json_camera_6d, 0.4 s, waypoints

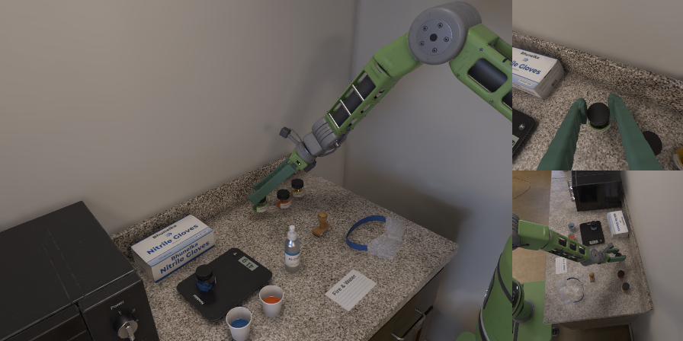R 7 72 1220, -62 56 56, 29 -50 82, 41. Camera 783, -5 -86 -50
{"arm": {"position": [0.007, 0.072, 1.220], "rotation": [-0.732, -0.666, -0.147, 0.288, -0.498, 0.818], "gripper": 0.041}}

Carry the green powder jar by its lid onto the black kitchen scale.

{"arm": {"position": [-0.028, 0.129, 1.093], "rotation": [-0.762, -0.589, -0.269, 0.087, -0.505, 0.859], "gripper": 0.032}}
